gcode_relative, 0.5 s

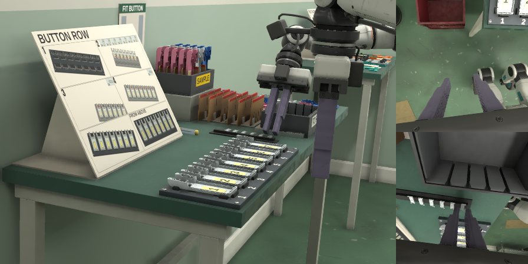R 445 -333 32, 12 56 -82, -98 21 0, 13. L 327 297 122, 0 0 -100, 0 -100 0, 51. Base. Camera 346 1271 379, 17 -96 -22, -98 -19 6

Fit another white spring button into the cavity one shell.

T1 G91 G1 X0.3 Y0.2 Z-3.1 A0.0 B0.0 C0.0 S10.0
